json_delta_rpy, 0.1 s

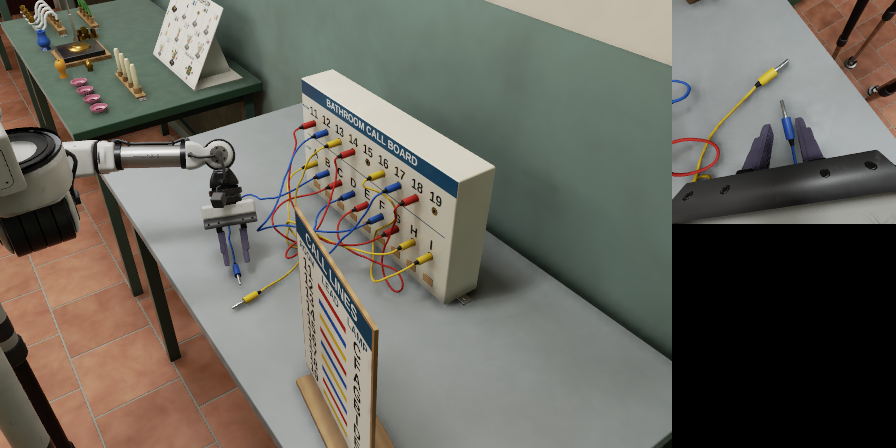R 580 105 38, -19 -50 -84, -94 34 1, 32. Base. Camera 205 -852 885, 44 66 -60, 83 -56 -2

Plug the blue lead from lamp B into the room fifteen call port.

{}
